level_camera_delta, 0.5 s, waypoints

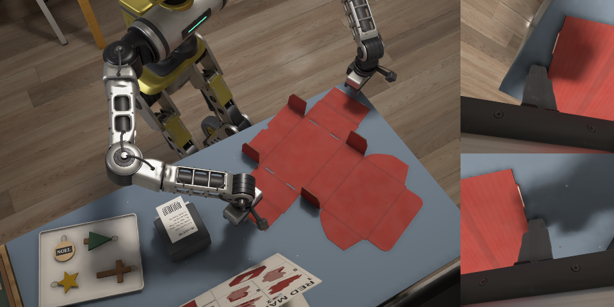R -5 1218 443, 0 100 0, -66 0 -75, 0. L 367 1218 867, 0 100 0, -66 0 -75, 0. Base. Camera 1235, -3 88 47, 100 4 0

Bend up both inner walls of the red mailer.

R506495507500500500500 L493495493500500500500 B500500500
